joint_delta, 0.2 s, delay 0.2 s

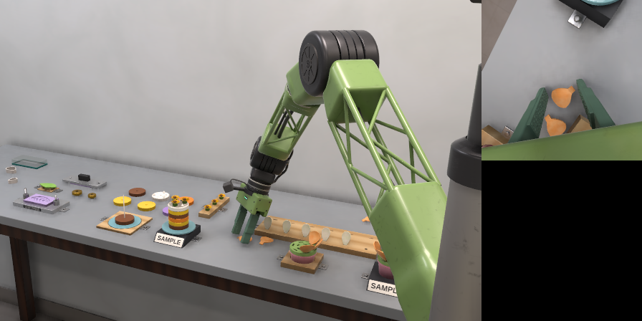R joints -8 50 86 26 49 -115, 943 199 12, -8 33 -94, 97 24 0, 52. Torso joints 571. Base. Camera -390 433 695, 93 -16 -32, -17 -99 2

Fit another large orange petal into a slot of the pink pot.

R492484513460465673494 B500500500
